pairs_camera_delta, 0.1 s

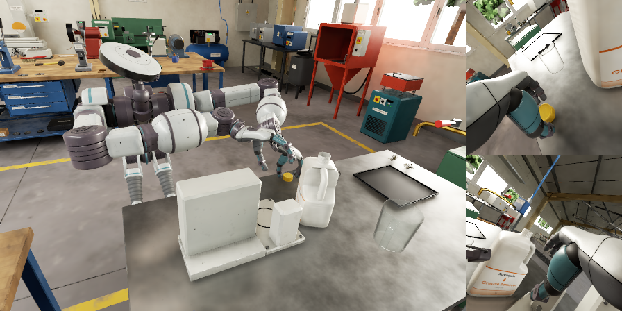R 157 23 920, 48 87 11, 69 -30 -66, 100, tips 21 -2 153, 30 118 155, 6 119 154. L 261 86 1219, -5 86 50, -99 4 -16, 61, tips 22 -17 154, 30 -99 155, 6 -97 155. Camera 699, 4 -87 -49

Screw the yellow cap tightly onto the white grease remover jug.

R: position x=+0 y=+0 z=+0 thumb thumb_x=+0 thumb_y=+0 thumb_z=+0 middle middle_x=+0 middle_y=-1 middle_z=+0 | L: position x=+0 y=+9 z=+5 rotation rx=+0.0 ry=+0.0 rz=+0.0 grip=-7 thumb thumb_x=+0 thumb_y=-3 thumb_z=+0 index index_x=+0 index_y=+5 index_z=+0 middle middle_x=+0 middle_y=+5 middle_z=+0
